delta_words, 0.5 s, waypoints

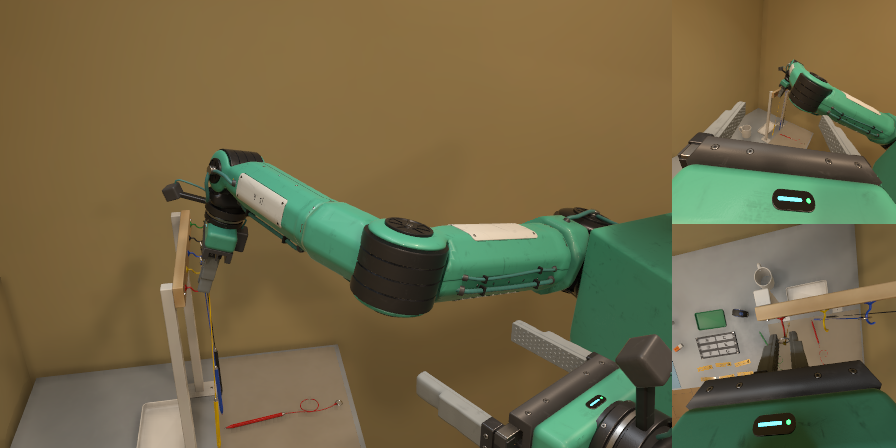R -227 576 902, -33 94 -6, -17 0 99, 16. L 124 353 423, -60 7 80, 80 1 60, 110. Camera 1895, 0 46 89, 100 0 0

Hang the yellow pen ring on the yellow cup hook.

R right 13 up 13 away 27 tipaway 0 close 7 L right 0
